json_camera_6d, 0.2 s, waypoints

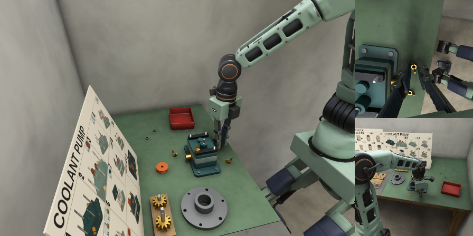R 159 87 768, 2 84 54, 81 -33 48, 18. Base. Camera 522, -2 -84 -54
{"arm": {"position": [0.159, 0.087, 0.768], "rotation": [-0.581, -0.433, 0.689, 0.814, -0.327, 0.481], "gripper": 0.018}, "base": [0.000, 0.000, 0.000]}

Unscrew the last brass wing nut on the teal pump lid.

{"arm": {"position": [0.158, 0.083, 0.765], "rotation": [-0.582, -0.433, 0.688, 0.813, -0.328, 0.481], "gripper": 0.018}, "base": [0.000, 0.000, 0.000]}
